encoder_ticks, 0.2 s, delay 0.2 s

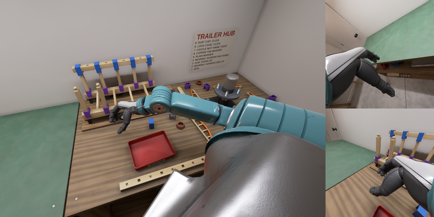R joints 0 51 -4 126 42 -51 64, 458 -259 127, 24 58 -78, 95 -30 6, 50, tips 15 14 124, 21 79 126, 4 79 125. L joints 51 75 -32 117 65 -77 35, 471 377 242, 0 0 -100, -100 0 0, 96, tips 15 12 123, 21 -106 124, 4 -106 125. Torso joints 362. Base. Head -54 44. Camera 98 -67 563, 42 -59 -69, -81 -58 0
2051,2631,1997,3483,2520,1463,2774,50,15,14,124,21,79,126,4,79,125,2627,2897,1680,3380,2792,1167,2451,96,15,12,123,21,-106,124,4,-106,125,362,0,0,2048,1429,2543

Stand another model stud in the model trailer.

2053,2630,1995,3483,2519,1462,2775,50,15,14,124,21,79,126,4,79,125,2628,2895,1679,3377,2792,1167,2449,96,15,12,123,21,-106,124,4,-106,125,362,-53,-95,2156,1430,2543
